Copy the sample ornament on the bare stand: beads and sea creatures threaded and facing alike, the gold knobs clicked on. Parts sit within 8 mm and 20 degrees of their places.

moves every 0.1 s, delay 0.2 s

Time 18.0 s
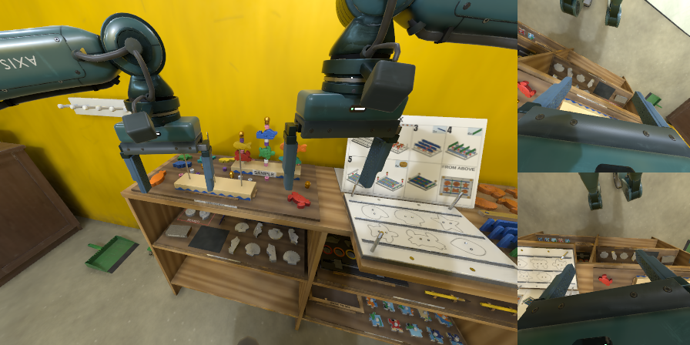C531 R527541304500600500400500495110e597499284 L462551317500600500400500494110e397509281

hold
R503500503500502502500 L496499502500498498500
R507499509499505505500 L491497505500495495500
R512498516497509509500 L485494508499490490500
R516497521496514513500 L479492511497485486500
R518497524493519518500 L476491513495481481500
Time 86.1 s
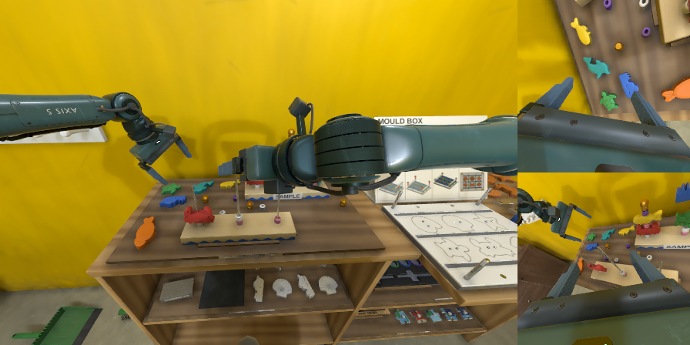C531 R495547328440549563580529553091e598523298 L435573372520593531454537419105e396515283

R532494512505479502500 L509516514502504521500e529505520
R530494511506481502500e522523476 L509515514501504519500e530506519
R528495510506481502500e515528484 L509515514501503518500e532506518
R530495510506480503500e510531489 L509514513501503517500e531510517
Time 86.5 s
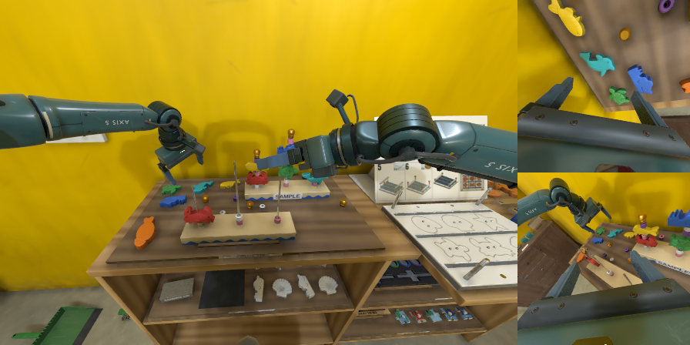C531 R509545333422544545559526577091e619532282 L439580378491594534439522424105e408515292

R533494511507479504500e505531494 L510514513500503515500e529515516
R535494511508478505500e502527497 L509514512499502513500
R541493513509476507500 L508512511500501510500
R547491514510475509500 L507509508500501508500
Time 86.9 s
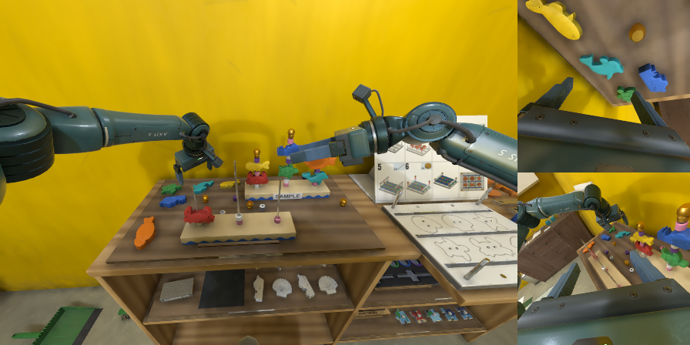C531 R521543338412538528537522590091e623545276 L442585383473590535433508426105e421520299

R549490515511476510500 L504505505
R548491515510479509500
R544493515508483507500
R537494513506487506500e483495523
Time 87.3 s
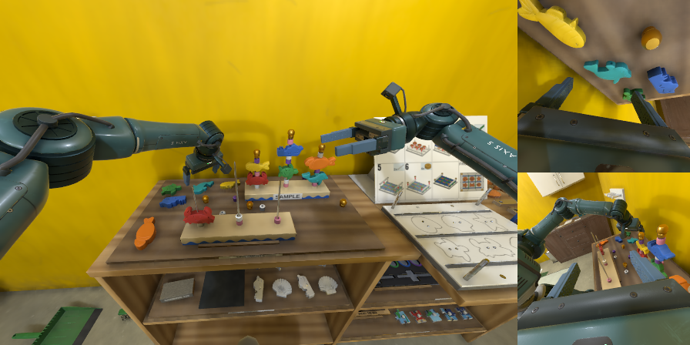C531 R543539345403523497499509600091e621552280 L445589386463586535431500427105e430524303

R527496510504491504500e487491516
R518497507502495502500e490494512
R508498503501497500500e494495507
Re497499503
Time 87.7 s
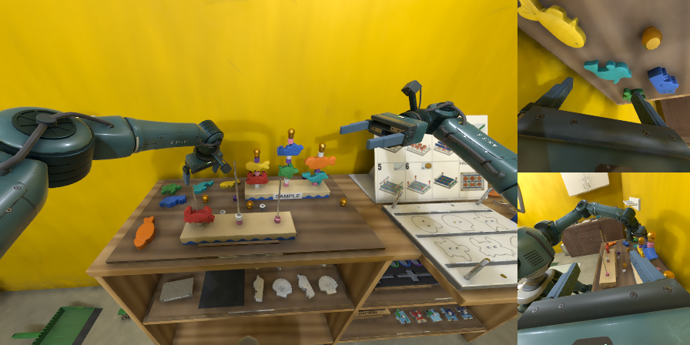C531 R557537349403516483483501599091e614551288 L445589386464586535431500427105e430524303

hold
hold
L499507499
L498514498e495509502
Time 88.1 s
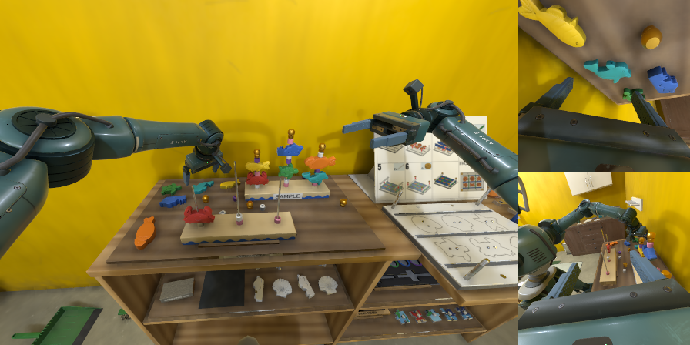C531 R559537350403516480480500598091e613551290 L445589387464586535431500427105e430524303

L498520498e494514503
L499520499e496514503
L501516500500501500500
L500511500
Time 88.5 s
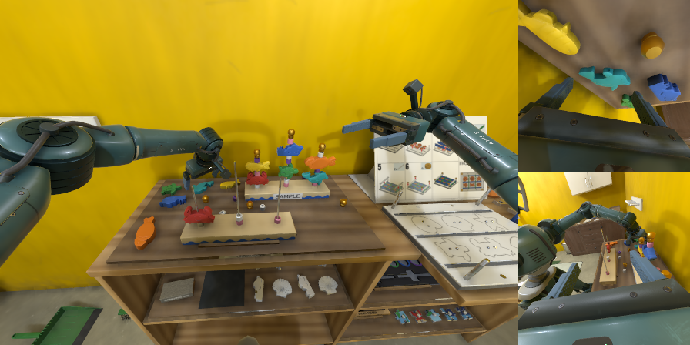C531 R559537350403516481480500598091e613551290 L445595386464587534431500427105e428527304

L500506500
L500504500
hold
hold
